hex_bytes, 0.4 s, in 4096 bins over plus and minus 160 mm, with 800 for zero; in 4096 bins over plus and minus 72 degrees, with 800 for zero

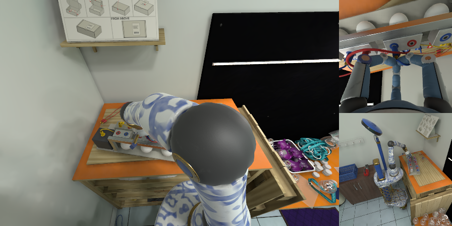R -107 547 403, 6 93 37, -65 -25 72, 0, tips 0 -7 128, 9 7 128, -2 4 129. Base. Head -3 46. Camera 1598, 0 71 70, 100 0 0

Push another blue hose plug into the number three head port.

7AB7DF818800800800FEF80080E7F47E77F97F58147EB7F5800800800800800
